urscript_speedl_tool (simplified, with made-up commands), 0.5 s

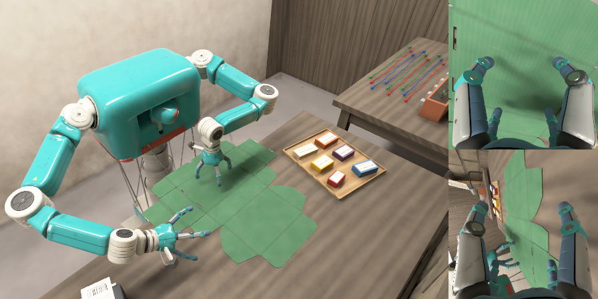R -111 801 506, 75 47 46, -65 64 41, 126, tips 0 -73 123, 72 0 124, 0 72 123, -72 0 123. L -55 850 807, 0 100 4, -35 -4 94, 114, tips 0 64 123, 64 0 124, 0 -64 123, -64 0 123. Base. Camera 1676, -1 67 74, 100 2 0

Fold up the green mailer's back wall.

right: speedl(in_tool([0.004, -0.004, 0.001, 0.04, -0.01, 0.02]), a=5)
right: rq_move(0)
right: set_thumb([0.000, 0.000, 0.000])
right: set_index([0.000, 0.000, 0.000])
right: set_middle([0.000, 0.000, 0.000])
right: set_ring([0.000, 0.000, 0.000])
left: speedl(in_tool([0.101, -0.038, 0.061, 0.06, 0.02, 0.65]), a=5)
left: rq_move(28)
left: set_thumb([0.000, 0.001, -0.002])
left: set_index([0.000, 0.000, -0.001])
left: set_middle([0.000, 0.001, -0.001])
left: set_ring([0.001, 0.000, -0.001])
set_base([0.000, 0.000, 0.000])
